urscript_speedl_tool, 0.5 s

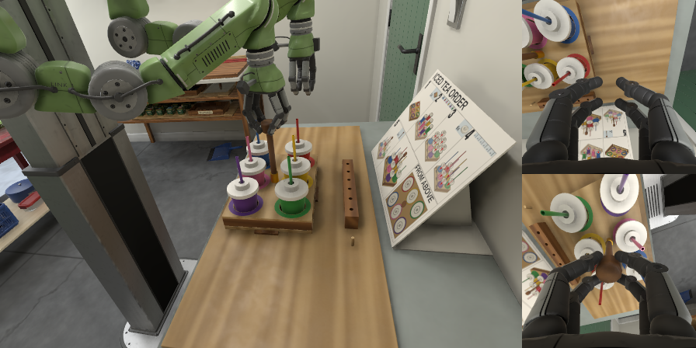R -18 298 657, 0 100 0, -86 0 50, 16, tips 19 -16 146, 18 16 146, -18 15 146, -18 -15 146. L 93 277 849, 0 100 0, 37 0 93, 18, tips 18 17 147, 18 -17 147, -18 -17 147, -18 18 147. Base. Camera 524, -7 55 83, 99 12 0

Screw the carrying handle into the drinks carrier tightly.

speedl(in_tool([0.000, 0.001, 0.000, 0.00, 0.00, 2.08]), a=5) # right
rq_move(253) # right
set_thumb([0.000, 0.000, 0.000]) # right
set_index([0.000, 0.000, 0.000]) # right
set_middle([0.000, 0.000, 0.000]) # right
set_ring([0.000, 0.000, 0.000]) # right
speedl(in_tool([0.000, 0.000, 0.000, 0.00, 0.00, 0.00]), a=5) # left
rq_move(218) # left
set_thumb([0.000, 0.000, 0.000]) # left
set_index([0.000, 0.000, 0.000]) # left
set_middle([0.000, 0.000, 0.000]) # left
set_ring([0.000, 0.000, 0.000]) # left
set_base([0.000, 0.000, 0.000])
